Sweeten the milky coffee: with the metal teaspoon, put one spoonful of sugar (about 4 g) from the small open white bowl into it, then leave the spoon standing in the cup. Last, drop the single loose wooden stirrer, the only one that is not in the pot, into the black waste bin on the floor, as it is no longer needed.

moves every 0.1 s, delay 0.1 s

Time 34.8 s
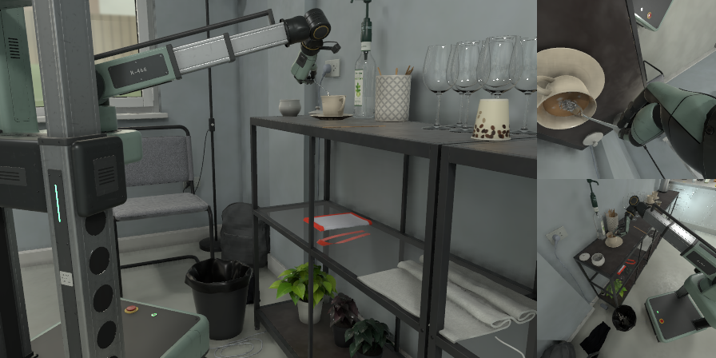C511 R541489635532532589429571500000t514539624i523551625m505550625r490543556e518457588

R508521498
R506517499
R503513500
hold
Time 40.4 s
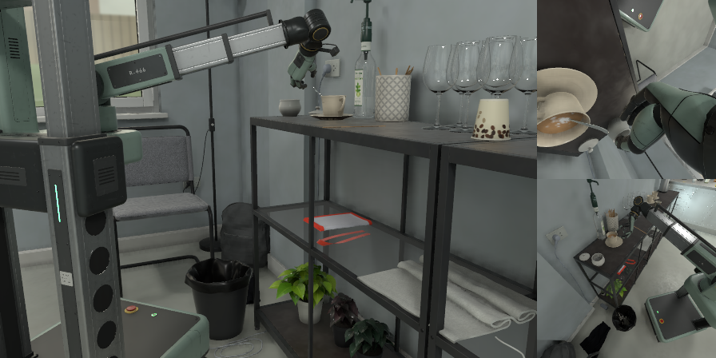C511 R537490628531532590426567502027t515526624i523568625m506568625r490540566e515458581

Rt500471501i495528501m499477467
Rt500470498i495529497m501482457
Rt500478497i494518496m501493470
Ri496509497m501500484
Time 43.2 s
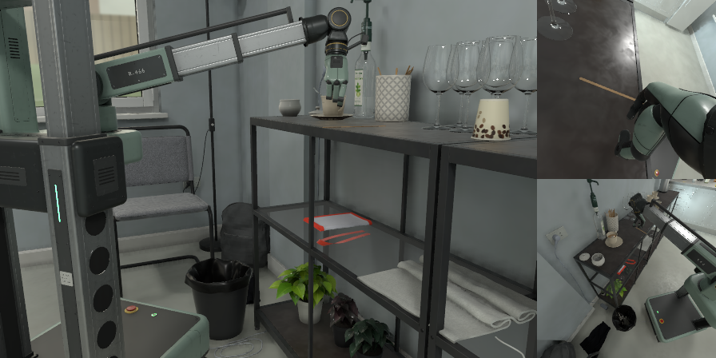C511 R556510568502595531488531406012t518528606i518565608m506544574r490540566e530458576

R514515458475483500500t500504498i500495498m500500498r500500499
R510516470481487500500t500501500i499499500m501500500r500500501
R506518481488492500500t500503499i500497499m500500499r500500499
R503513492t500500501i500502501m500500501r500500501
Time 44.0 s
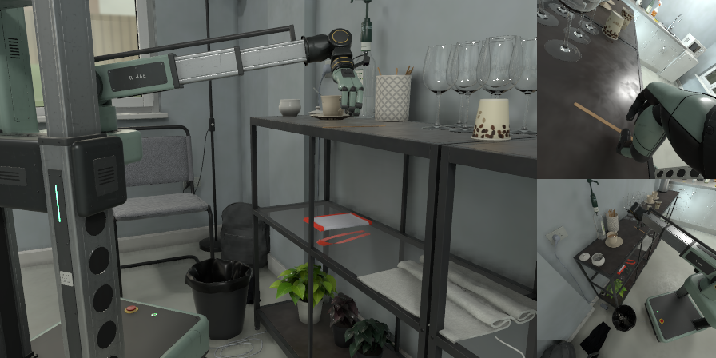C511 R561518551499600501510501400008t517531606i518563608m506544574r490540566e531471576

hold
hold
R501507500
R502515499
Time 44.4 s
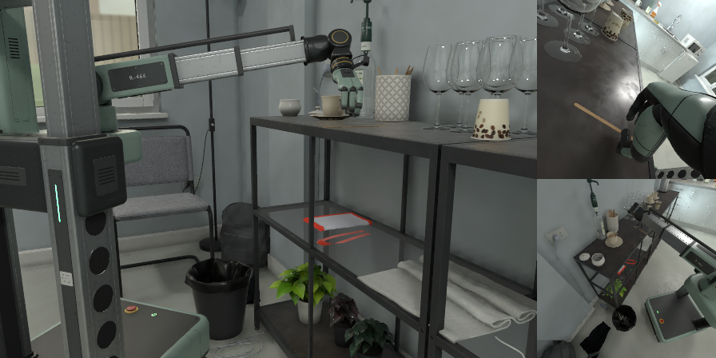C511 R561518551500600500509500400008t517531606i518564608m506544574r490540566e530471576

R502519498
R502517499
R501513500
R500509500
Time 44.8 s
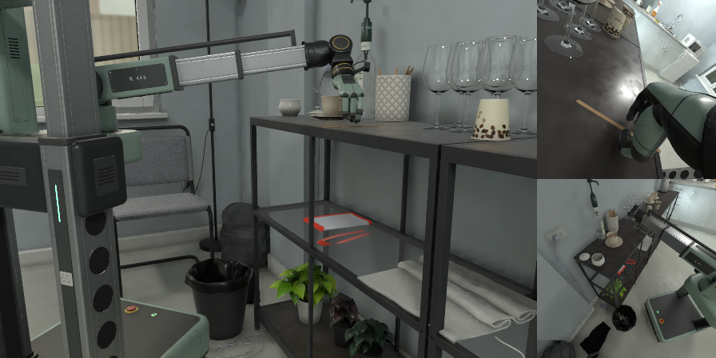C511 R562523550500600500510500400008t517531606i518564608m506544574r490540566e531475576

hold
hold
hold
R500500501t500501500i500498500
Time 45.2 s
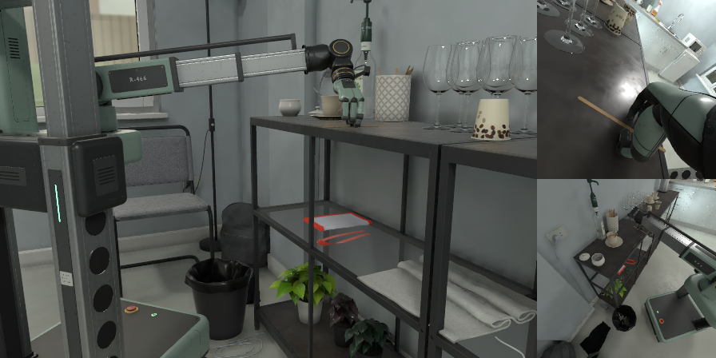C511 R562525550500600500510500400008t517531606i518563608m506544574r490540566e531477575

Rt500505500i500495500
hold
Ri500495500
Ri500495500
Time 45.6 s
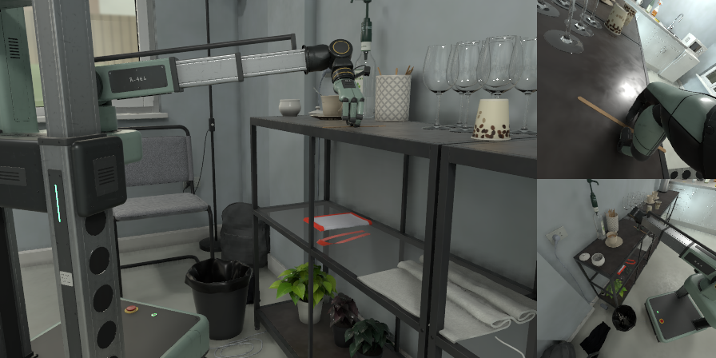C511 R562525550500600500509500400002t517534606i518560608m506544574r490540566e531477575

Rt500501500
Rt500502500i500496500
Rt500502500i500496500
Rt500503500i500496500
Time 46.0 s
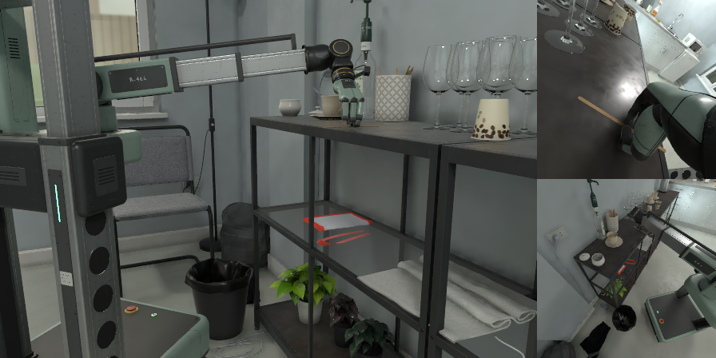C511 R562525550500600500509500400000t517537606i519555607m506544574r490540566e531477575

Rt500499500i500499500
Rt501502498i501498498m500500499r500500498
Rt501503498i501497498m500500497r500500497
Rt501504498i501496499
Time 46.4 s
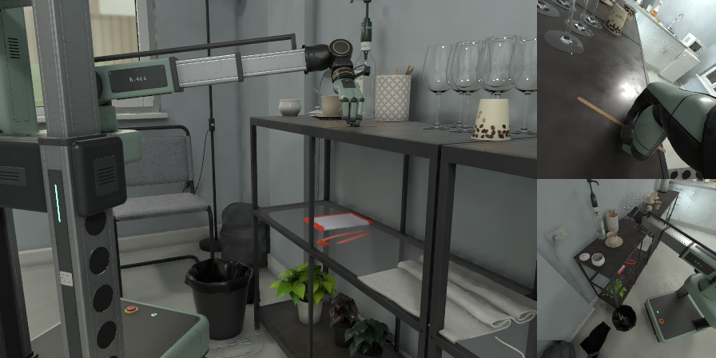C511 R562525550500600500509500400000t517537607i519554607m506544574r490540566e531477575

Rt500504498m500500497r500500497
Rm500500497r500500497
Ri500497498m500500497
Rm500500497r500500497
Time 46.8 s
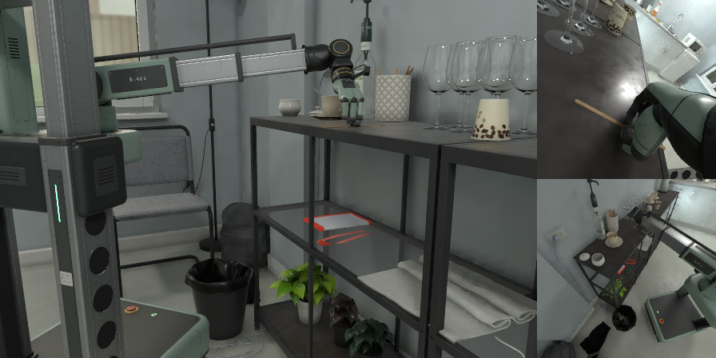C511 R562525550500600500509500400000t518537606i520553608m506544570r490540562e531477575

hold
Rm500500497r500501498
hold
hold
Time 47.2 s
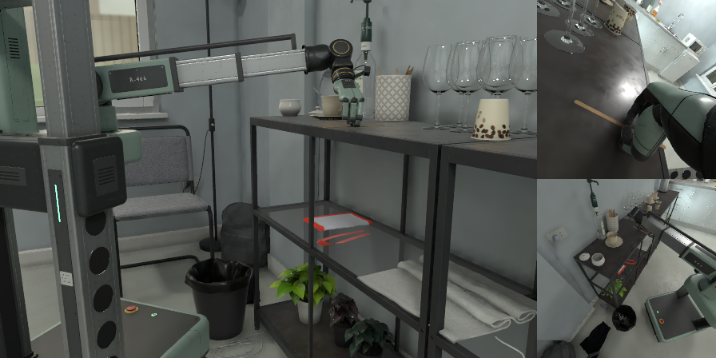C511 R562525550500600500510500400000t517537606i519553607m506544567r490541559e531477576

R500497501m500501499r500501499
R500494501
R500488501
R499482501
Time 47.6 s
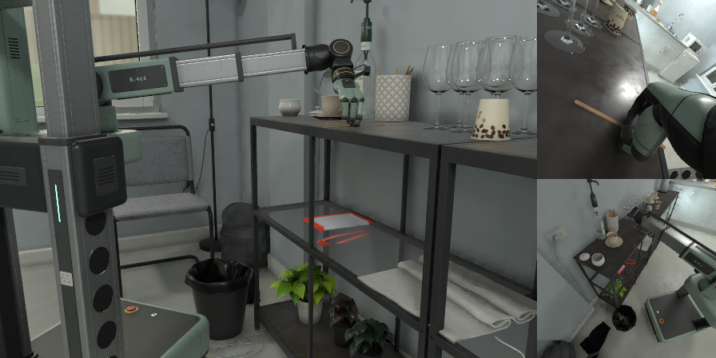C511 R562525550500600500510500400000t517537606i519553607m506544565r490542558e531477576

R499478501
R499478501
R500484501
R500490500
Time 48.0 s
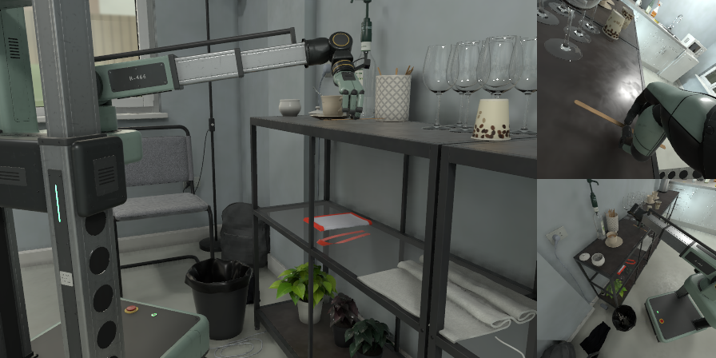C511 R562519550500600500509500400000t517537606i519553607m506545564r490542558e531472576

hold
hold
R500499501
hold
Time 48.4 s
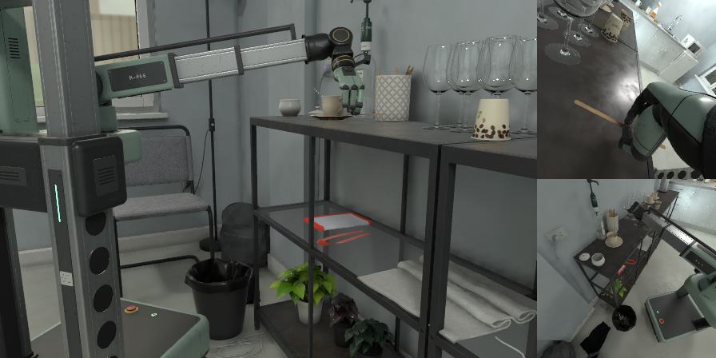C511 R562517550500600500510500400000t517537606i519553607m506545564r490542558e531470575

hold
hold
hold
R499498501
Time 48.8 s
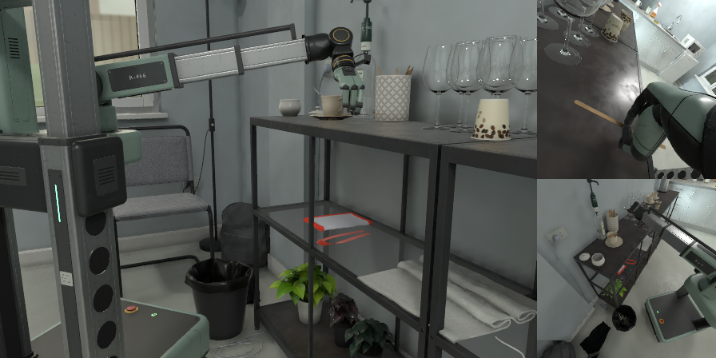C511 R562517550500600500510500400000t517537606i519553607m506545564r490542558e531470576

hold
hold
R486494507497496505500
R471489514494492511500
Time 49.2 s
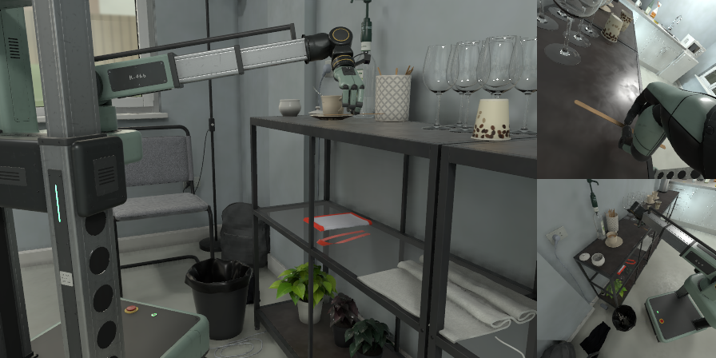C511 R562517550500600500510500400000t517537606i519553607m506545564r490542558e531470576

R451482523491488518500
R437478528489485522500
R428476531489483524500
R424475532490482523500
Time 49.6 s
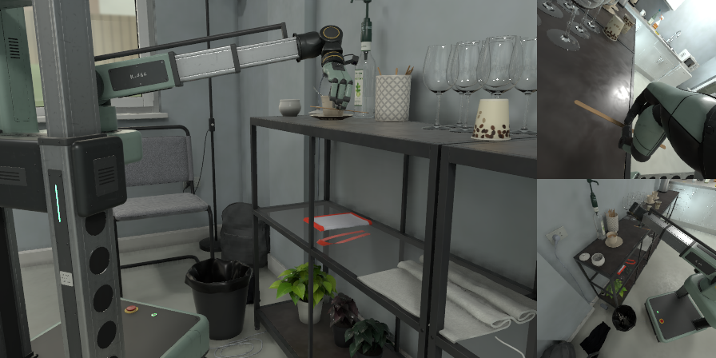C511 R550513555486599492520494402000t517537606i519553607m506545564r490542558e523468582

R421478532491481522500
R419484532494480520500
R419494533497478519500
R421506535500476518500
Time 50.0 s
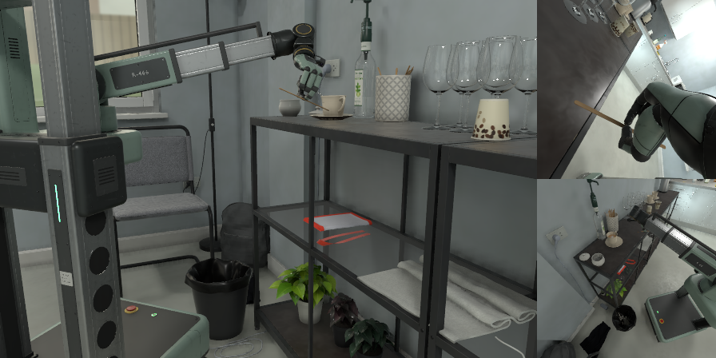C511 R526506564467592477541492409000t517537606i519553607m506545564r490542558e504465594

R429523538503476516500
R438538541506477515500
R449552544509479513500
R458561545512481511500
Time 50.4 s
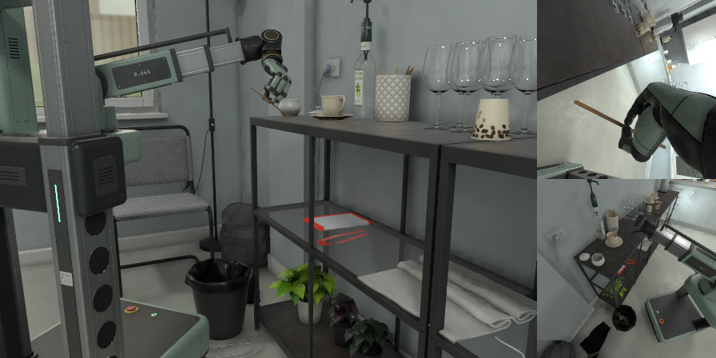C511 R502510574459585468563501422000t517537606i519553607m506545564r490542558e480470602

R466567545514483510500
R471570545515485509500
R474573544516486508500
R475574544517487507500
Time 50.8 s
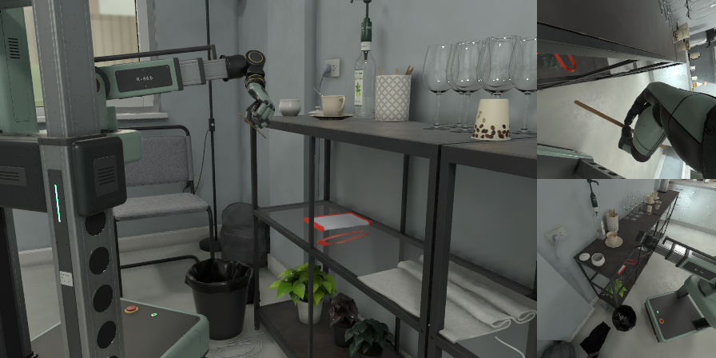C511 R490530588455584470576518437000t517537606i519553607m506545564r490542558e468483607

R476574543518488506500
R477573544518489505500
R477573545519490504500
R476572546519491503500
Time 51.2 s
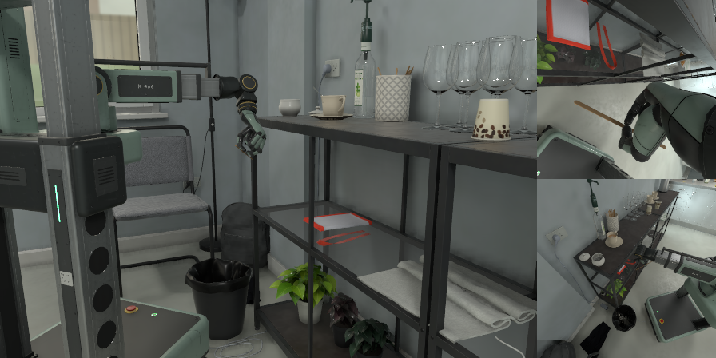C511 R482552601452585478582534453000t517537606i519553607m506545564r490542558e461498610

R476571548519491503500
R475569550518492503500
R475567552517492502500
R474565554516493502500
